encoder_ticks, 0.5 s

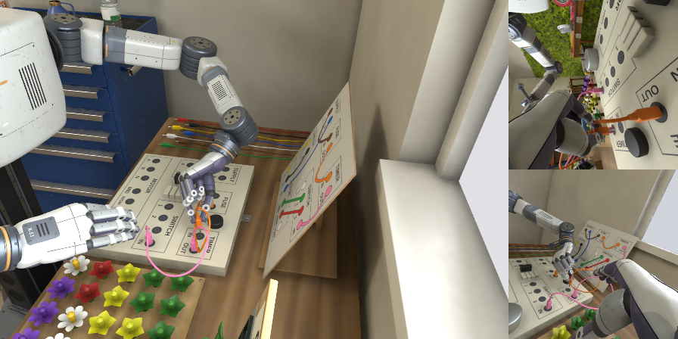R joints 15 64 -7 120 108 -52 -15, 463 -207 187, 4 56 -83, 67 60 44, 96, tips 15 -12 123, 21 106 124, 4 106 125, -13 107 122, -28 104 102. L joints 76 34 -89 84 138 -56 -138, 543 -10 82, 35 -66 -66, 86 50 -5, 0, tips 14 -37 124, 16 -57 126, 7 -45 62, -10 -43 56, -22 -42 51. Torso joints 616. Base. Camera 850 -546 661, -26 76 -60, 94 34 2
2215,2781,1966,3409,3277,1460,1880,96,15,-12,123,21,106,124,4,106,125,-13,107,122,-28,104,102,2912,2430,1036,2999,3622,1407,473,0,14,-37,124,16,-57,126,7,-45,62,-10,-43,56,-22,-42,51,616,0,0,2048

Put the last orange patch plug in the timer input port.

2214,2781,1967,3410,3278,1461,1879,96,15,-12,123,21,106,124,4,106,125,-13,107,122,-28,104,102,2859,2419,1091,2963,3622,1362,463,0,19,-68,109,23,-23,109,7,-45,62,-11,-42,56,-22,-42,51,616,0,0,2048
